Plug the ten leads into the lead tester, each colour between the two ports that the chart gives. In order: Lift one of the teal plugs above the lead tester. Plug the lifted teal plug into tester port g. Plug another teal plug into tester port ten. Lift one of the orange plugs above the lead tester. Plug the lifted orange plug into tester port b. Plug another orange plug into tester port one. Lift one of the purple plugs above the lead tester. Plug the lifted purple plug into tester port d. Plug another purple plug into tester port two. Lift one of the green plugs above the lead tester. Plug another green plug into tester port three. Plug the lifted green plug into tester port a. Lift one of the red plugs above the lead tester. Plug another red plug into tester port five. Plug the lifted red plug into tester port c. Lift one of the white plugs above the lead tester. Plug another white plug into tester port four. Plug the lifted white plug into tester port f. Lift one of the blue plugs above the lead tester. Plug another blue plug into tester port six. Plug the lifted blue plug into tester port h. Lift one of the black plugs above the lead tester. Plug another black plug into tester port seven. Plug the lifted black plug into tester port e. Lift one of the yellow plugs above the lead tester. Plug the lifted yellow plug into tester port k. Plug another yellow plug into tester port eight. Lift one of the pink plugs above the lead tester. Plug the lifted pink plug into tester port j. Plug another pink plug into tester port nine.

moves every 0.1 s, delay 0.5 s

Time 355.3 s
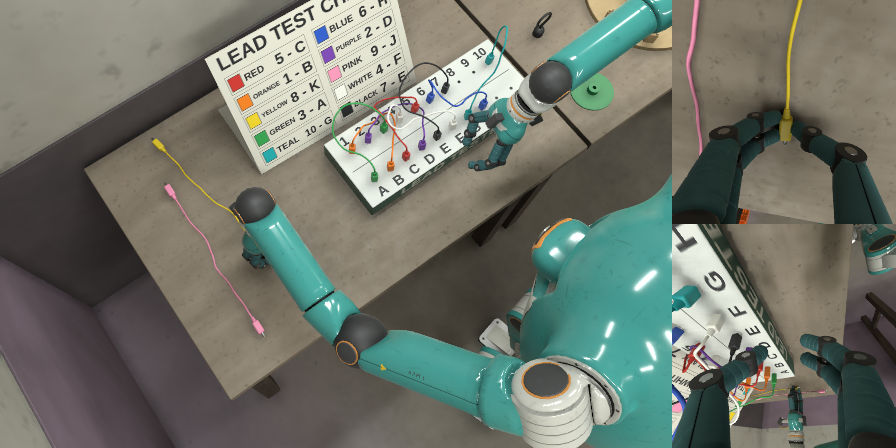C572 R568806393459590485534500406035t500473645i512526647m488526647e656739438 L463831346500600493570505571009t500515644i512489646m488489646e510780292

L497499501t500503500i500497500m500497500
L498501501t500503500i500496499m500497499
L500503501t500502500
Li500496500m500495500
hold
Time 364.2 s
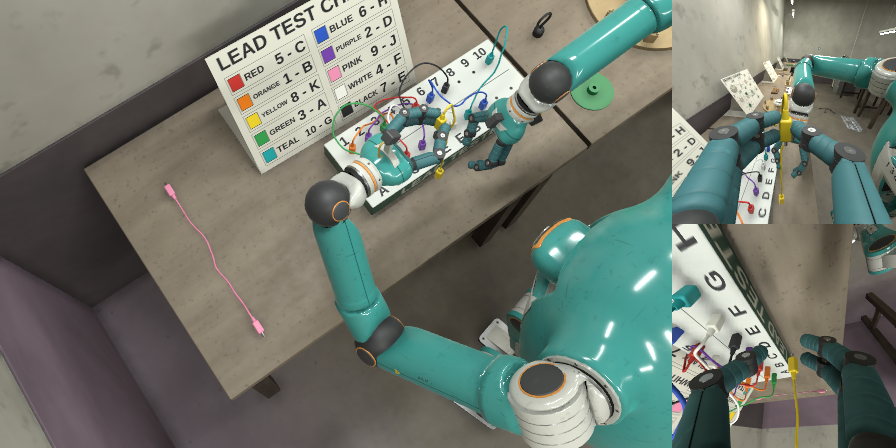C572 R568806393459590485534500406035t500473645i512526647m488526647e656739438 L539743376574514565566500425009t500515645i512489647m488489646e519791294

Lt500489495m500506498
hold
hold
hold
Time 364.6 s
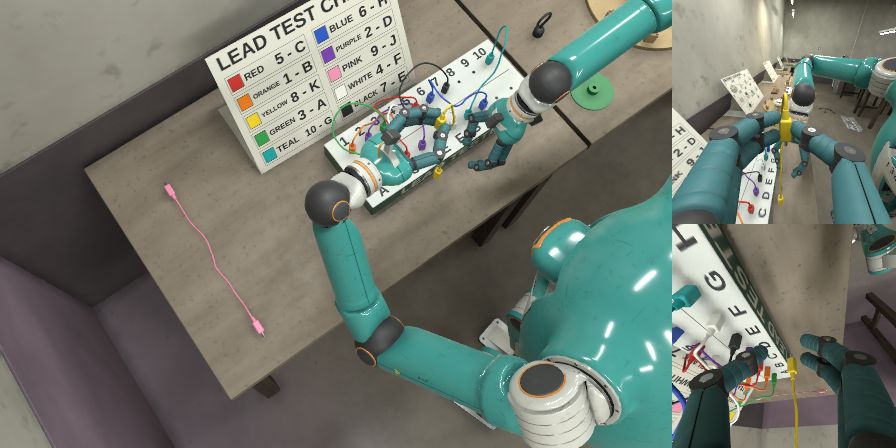C572 R568806393459590485534500406035t500473645i512526647m488526647e656739438 L539743376574514565566500425009t500515645i512489647m488489646e519791294

hold
B499496500
B497491500
B494485500
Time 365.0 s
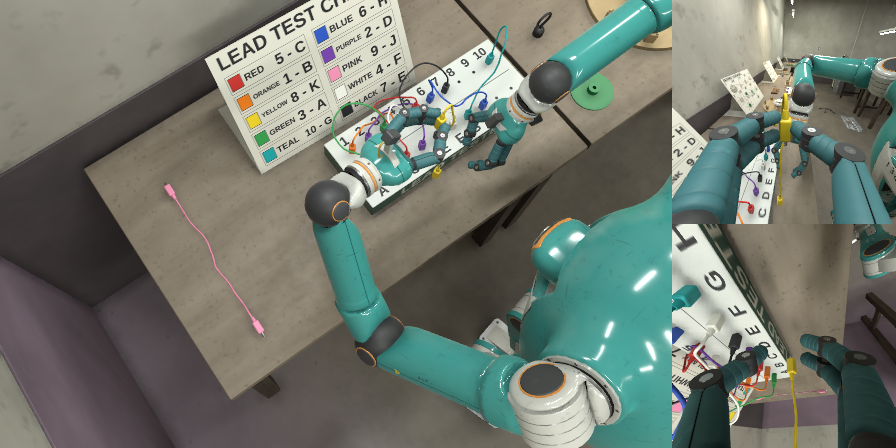C572 R568806393459590485534500406035t500473645i512526647m488526647e656739438 L539743376574514565566500425009t500515645i512489647m488489646e519791294

B492480500
B491476500
B490473500
B489470500
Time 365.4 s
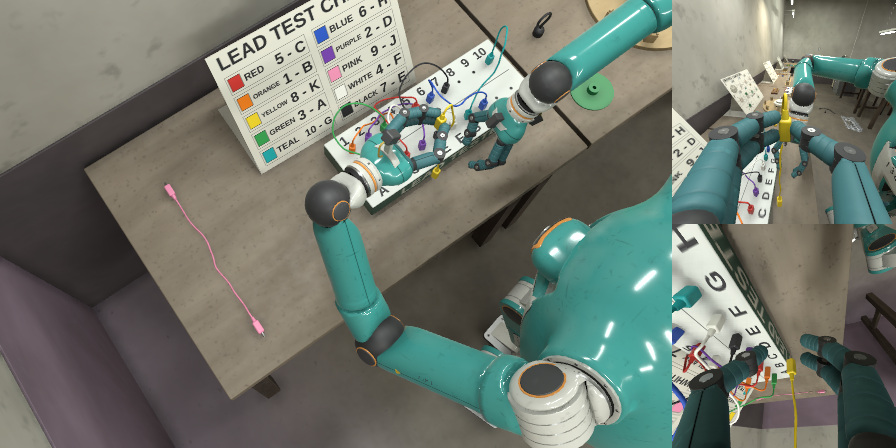C572 R568806393459590485534500406035t500473645i512526647m488526647e656739439 L540743376574514565566500425009t500515645i512489647m488489647e519791294

B488467500
B487464500
B486463500
B486463500
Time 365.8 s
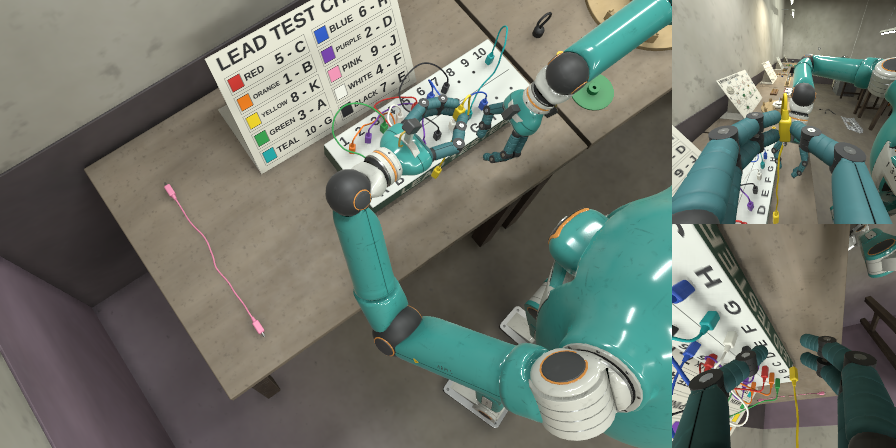C572 R577806398459590485534500406035t500473645i512526647m488526647e664739443 L549743381574514565566500425009t500515645i512489647m488489647e527791299

B486464500
B487465500
B488467500
B489469500
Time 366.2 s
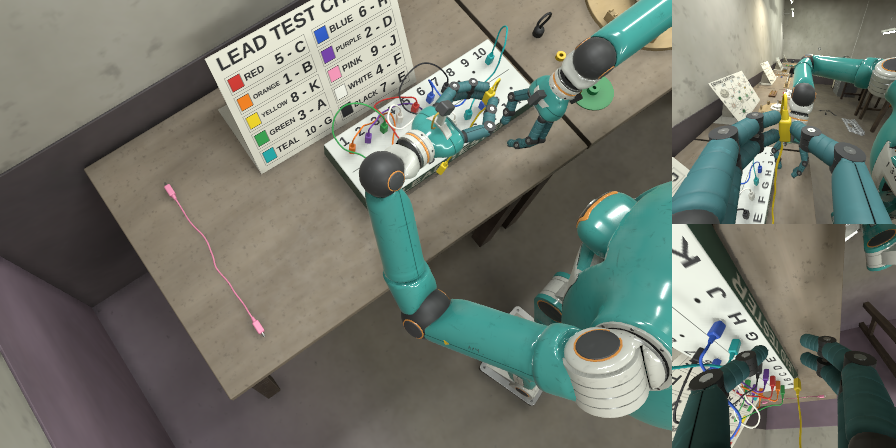C572 R590806406459590485534500406035t500473645i512526647m488526647e676739451 L562743389574514565566500425009t500515645i512489647m488489647e540791306

L499500500 B489472500
B491476500
B493480500
B495485500
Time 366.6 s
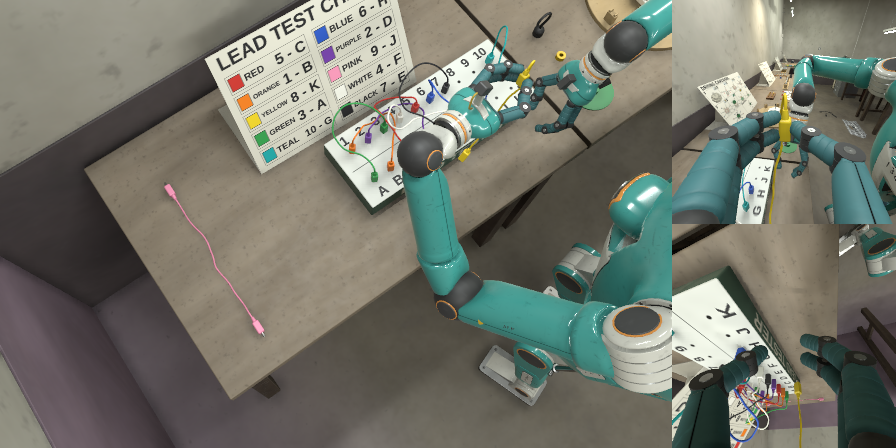C572 R603806414459590485534500406035t500473645i512526647m488526647e691739459 L575743396574514565566500425009t500515645i512489647m488489647e554791315

B496490500
hold
hold
hold
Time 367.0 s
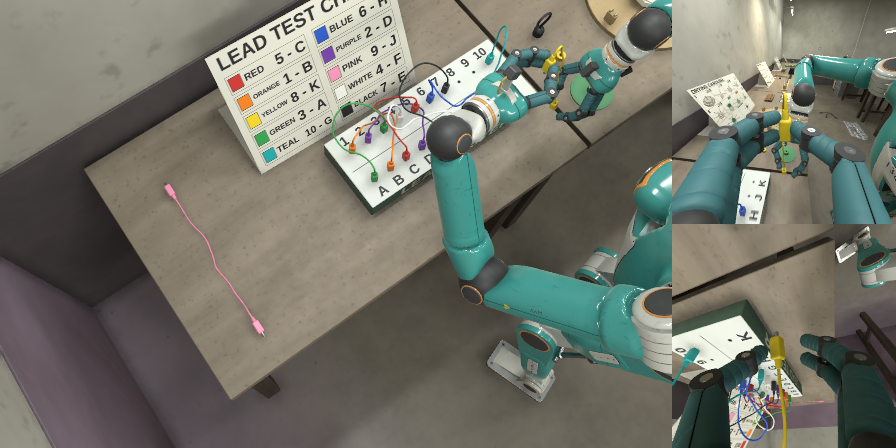C572 R616806421459590485534500406035t500473645i512526647m488526647e703739466 L588742404574514565566500425009t500515645i512489647m488489647e566791322

hold
hold
hold
hold
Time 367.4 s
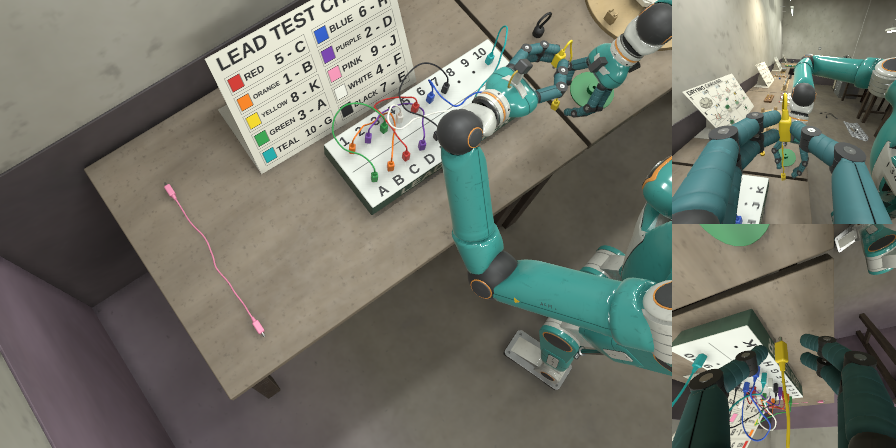C572 R619806423459590485534500406035t500473645i512526647m488526647e707739468 L591742406574514565566500425009t500515645i512489647m488489647e570791324

hold
hold
hold
hold
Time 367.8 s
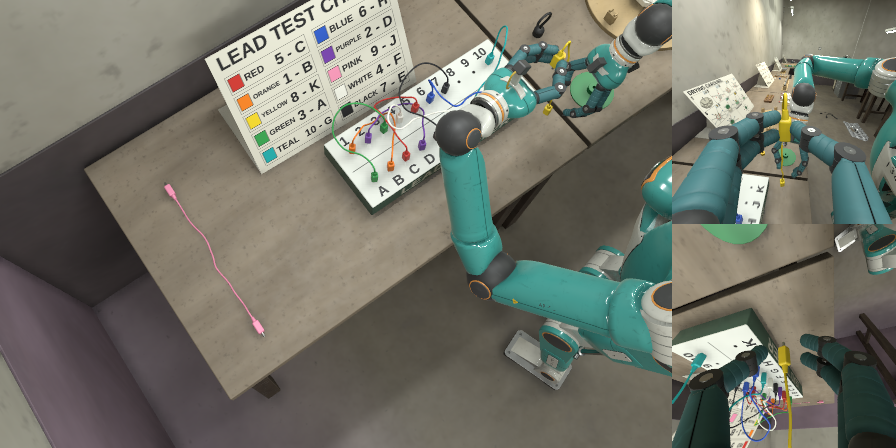C572 R619806423459590485534500406035t500473645i512526647m488526647e707739468 L590743406574514565566500425009t500515645i512489647m488489647e570791324

hold
hold
hold
hold
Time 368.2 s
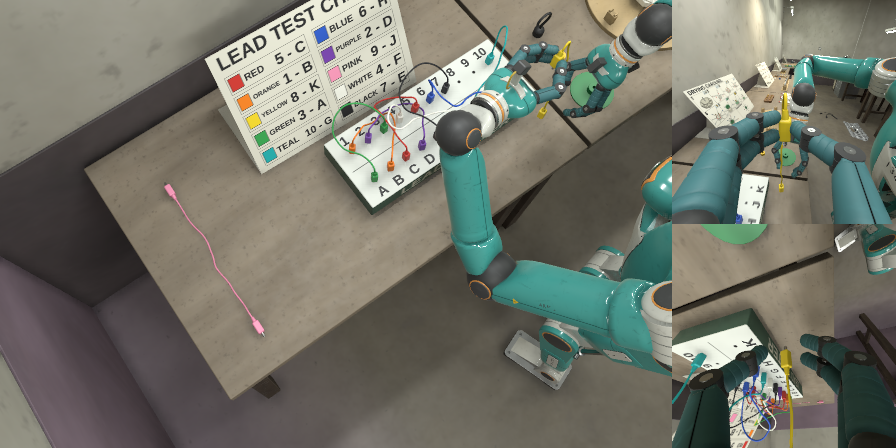C572 R619806423459590485534500406035t500473645i512526647m488526647e707739468 L590743406574514565566500425009t500515645i512489647m488489647e570791324

hold
hold
hold
hold
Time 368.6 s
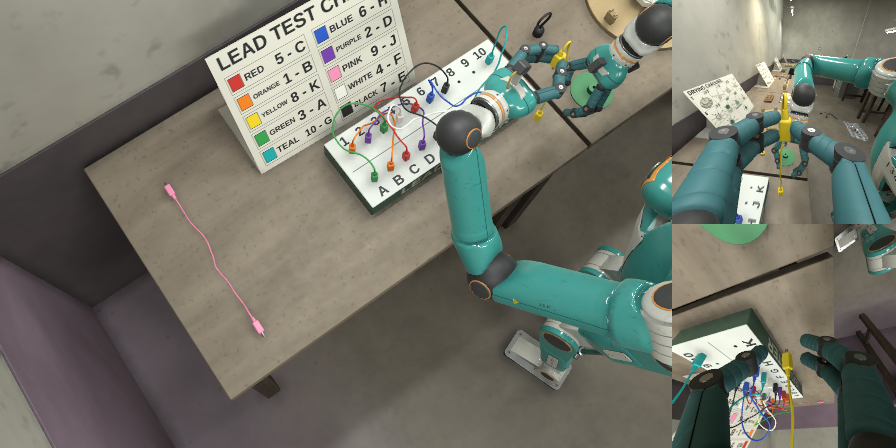C572 R619806423459590485534500406035t500473645i512526647m488526647e707739468 L590743406574514565566500425009t500515645i512489647m488489647e570791324

hold
hold
hold
hold
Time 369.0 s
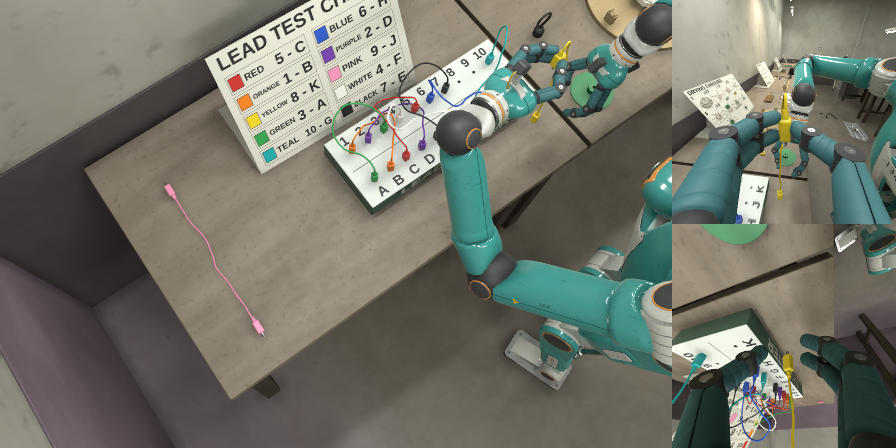C572 R619806423459590485534500406035t500473645i512526647m488526647e707739468 L590743406574514565566500425009t500515645i512489647m488489647e570791324

hold
hold
hold
hold
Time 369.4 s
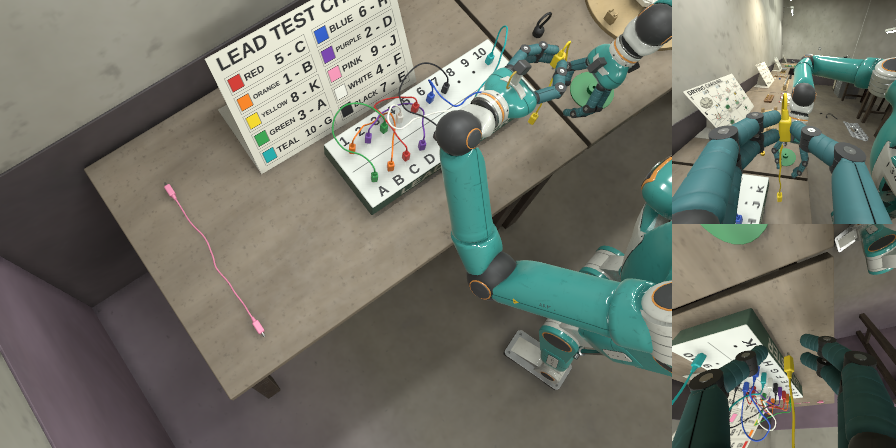C572 R619806423459590485534500406035t500473645i512526647m488526647e707739468 L590743406574514565566500425009t500515645i512489647m488489647e570791324

hold
hold
hold
hold
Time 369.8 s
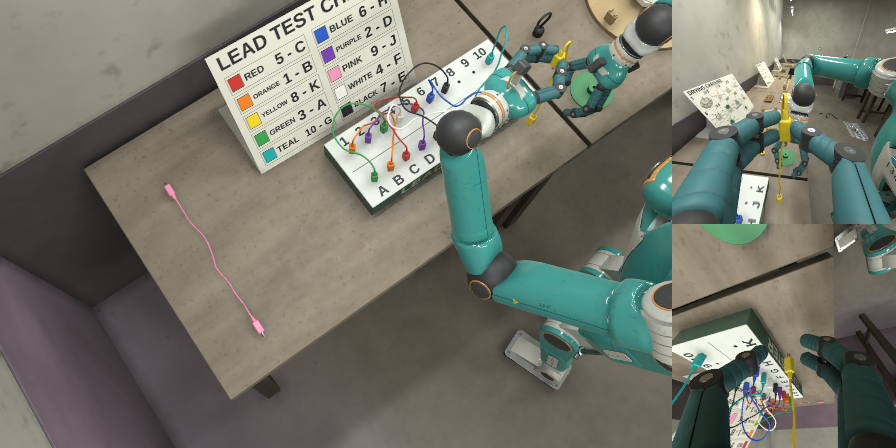C572 R619806423459590485534500406035t500473645i512526647m488526647e707739468 L590743406574514565566500425009t500515645i512489647m488489647e570791324

hold
hold
hold
hold
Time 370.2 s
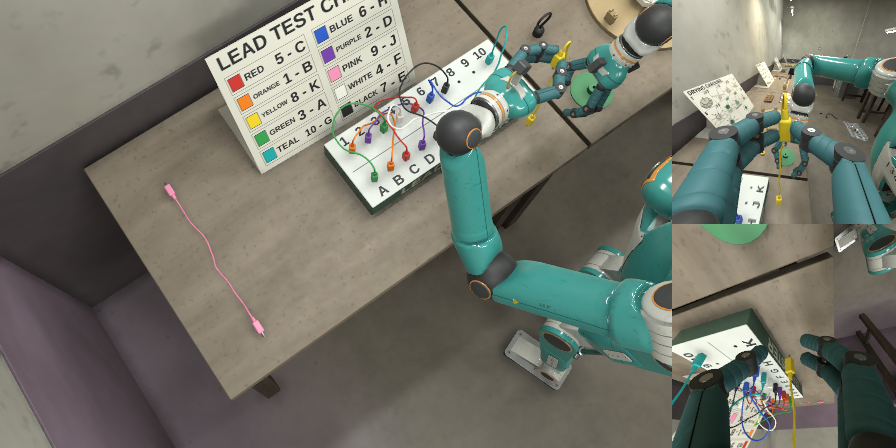C572 R619806423459590485534500406035t500473645i512526647m488526647e707739468 L590743406574514565566500425009t500515645i512489647m488489647e570791324

hold
hold
hold
hold
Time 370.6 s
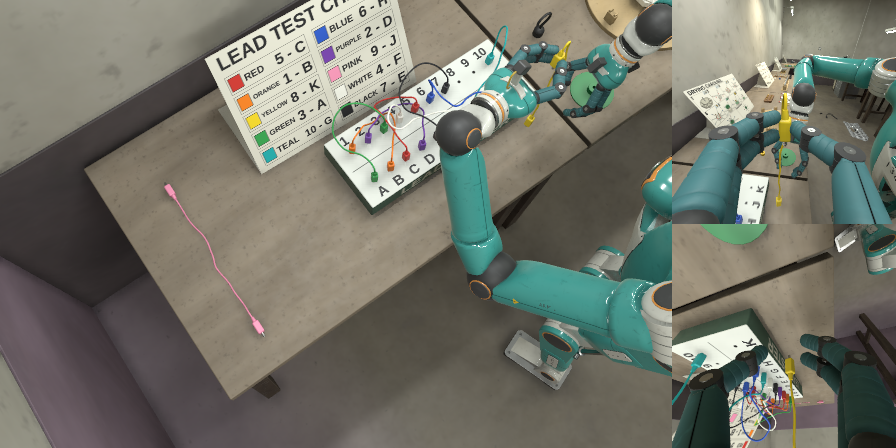C572 R619806423459590485534500406035t500473645i512526647m488526647e707739468 L590743406574514565566500425009t500515645i512489647m488489647e570791324

R497501499500499499500
R494501498501498498500m500499500
R490502497501497497500 Lt500490496i500510496
R486504496501496496500i500499500
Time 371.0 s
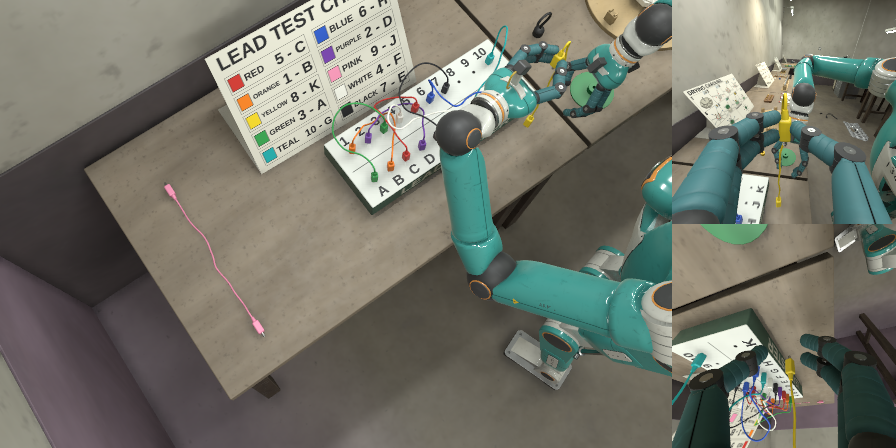C572 R619806423459590485534500406035t500473645i512526647m488526647e707739468 L590743406574514565566500425009t500515645i512489647m488489647e570791324

R482506494502494494500t500501500
R479505493502494494500t500503500i500497500m500497500
R478505491502495495500t500504499i500496499m500496499
R477505489501497497500t500503500i500496500m500496500
R479505489t500502499i500497499m500497499
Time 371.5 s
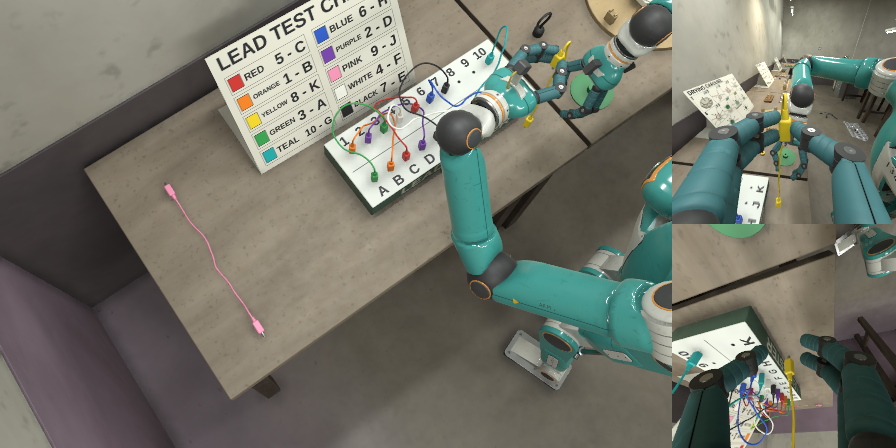C572 R616806422462591485537500407035t500473645i512526647m488525647e702740469 L591742406574514565566500425009t500515645i512489647m488489647e570791324

R483503491t500507498i500494498m500494498
R489502494501500500500t500501500i500499500m500499500
R493501496t500505499i500496499m500496499
R496501499500500500500t500499501i500501501m500501501
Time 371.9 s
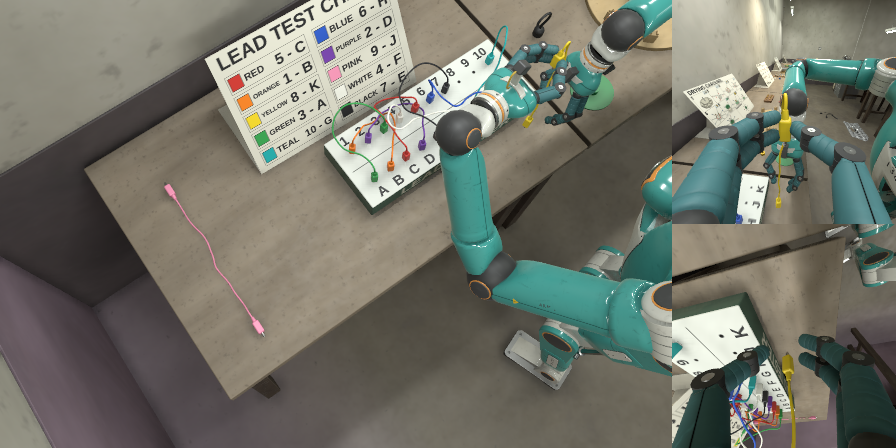C572 R608809419471594484545499410030t500476645i512523647m488523647e688743467 L590743406574514565566500425009t500515645i512489647m488489647e570791324

R499500500t500504499i500496499m500497499
Rt500497501i500502501m500502501
Rt500498501
Rt500501500i500499500m500499500
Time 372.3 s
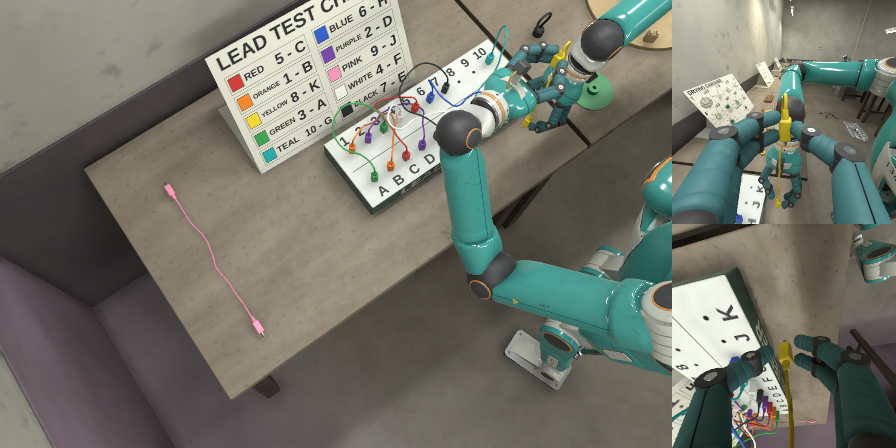C572 R601811415472595485546499411021t500481644i512518645m488518645e679746465 L590743406574514565566500425009t500515645i512489647m488489647e570791324

Rt500501501i500498501m500498501
Rt500503500i500496500m500496500
Rt500503501i500496500m500496500
Rt500504500i500495500m500495500
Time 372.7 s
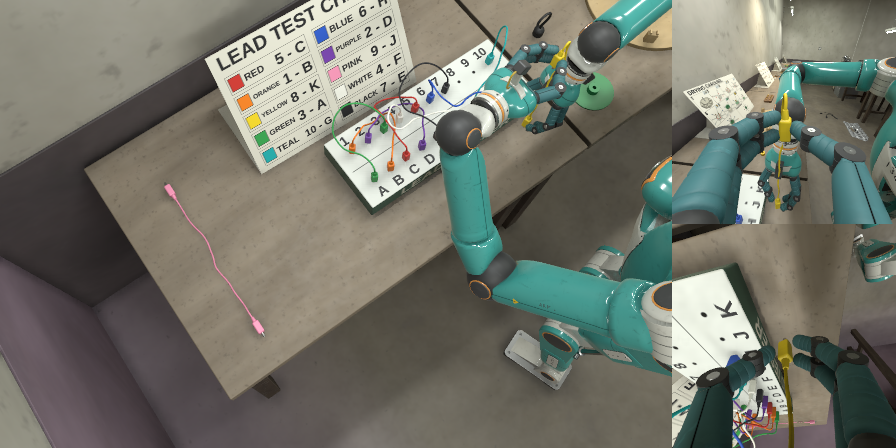C572 R600811415472595485546499411018t500482644i512517646m488518646e678746465 L590742406574514565566500425009t500515645i512489647m488489647e570791324

Rt500501500i500495500m500498500
Rt500499500i500495500m500501500
Ri500495500
Ri500495500
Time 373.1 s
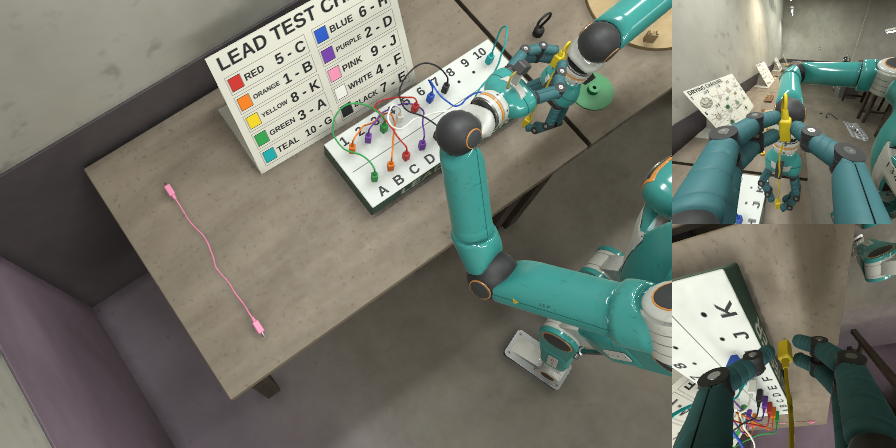C572 R600811415472595485546499411018t500482645i512517647m488517647e678746465 L590743406574514565566500425009t500515645i512489647m488489647e570791324

Ri500495500
Rt500503499i500498499m500497499
Rt500509497i500495498m500492498
Rt500515494i500491495m500488496
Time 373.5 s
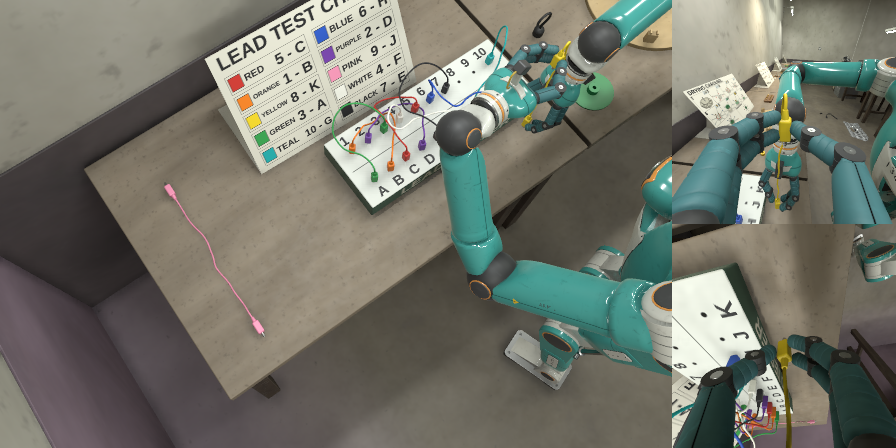C572 R600811415472595485546499411014t500483646i512511647m488516647e678746465 L590743406574514565566500425009t500515645i512489647m488489647e570791324

Rt500503501i500498501m500496501
Rt500501500i500500501m500497499
Rt500506497i500498499m500491496
Rt500512493i500492495m500488494
